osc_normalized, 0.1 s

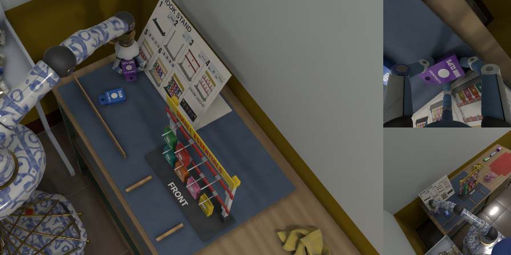R 658 199 30, 0 -2 -100, 99 17 0, 58, tips 0 -38 146, 31 18 146, -32 19 146. Base. Camera 151 -872 1674, 30 38 -87, 84 -54 5

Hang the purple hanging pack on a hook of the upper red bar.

[0.000, 0.000, 0.000, 0.000, 0.000, 0.000, 0.40, 0.000, 0.000, 0.000, 0.000, 0.000, 0.000, 0.000, 0.000, 0.000, 0.000, 0.000, 0.000]
